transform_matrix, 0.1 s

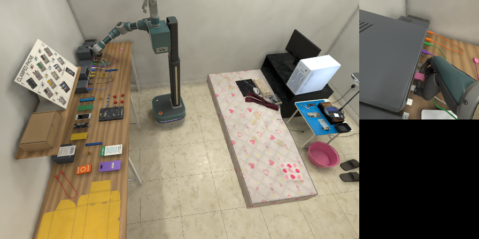R 699 -340 27, 43 -3 -90, -20 -98 -7, 11, tips 15 30 105, 17 68 109, 6 45 62, -10 43 56, -22 42 51. Base. Camera 254 1627 1305, -14 -58 -80, -97 25 -1
matrix: 0.881 -0.200 0.429 0.699 -0.208 -0.978 -0.027 -0.340 0.425 -0.066 -0.903 0.027; gripper: 0.011; thumb: 0.015 0.030 0.105; index: 0.017 0.068 0.109; middle: 0.006 0.045 0.062; ring: -0.010 0.043 0.056; little: -0.022 0.042 0.051
base: 0.000 0.000 0.000

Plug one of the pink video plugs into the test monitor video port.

matrix: 0.879 -0.200 0.432 0.698 -0.201 -0.979 -0.043 -0.340 0.432 -0.049 -0.901 0.029; gripper: 0.018; thumb: 0.016 0.023 0.106; index: 0.017 0.070 0.108; middle: 0.006 0.044 0.067; ring: -0.010 0.042 0.058; little: -0.021 0.040 0.054
